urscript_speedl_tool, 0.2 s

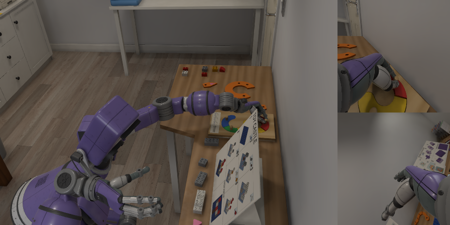R -94 633 541, 96 -2 28, 28 -8 -96, 96, tips 15 -12 123, 21 106 124, 4 106 125, -13 107 122. L 373 1005 1220, 60 71 -37, -55 3 -84, 2, tips 16 -35 124, 16 -60 125, 6 -44 67, -10 -41 59. Base. Camera 1048, -5 60 80, 100 8 0

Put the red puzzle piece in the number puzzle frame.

speedl(in_tool([0.000, 0.000, 0.000, 0.00, 0.00, 0.00]), a=5) # right
rq_move(0) # right
set_thumb([0.000, 0.000, 0.000]) # right
set_index([0.000, 0.000, 0.000]) # right
set_middle([0.000, 0.000, 0.000]) # right
set_ring([0.000, 0.000, 0.000]) # right
speedl(in_tool([0.031, -0.002, -0.029, 0.01, 0.02, 0.01]), a=5) # left
rq_move(255) # left
set_thumb([0.000, 0.000, 0.000]) # left
set_index([0.000, 0.000, 0.000]) # left
set_middle([0.000, 0.000, 0.000]) # left
set_ring([0.000, 0.000, 0.000]) # left
set_base([0.000, 0.000, 0.00])
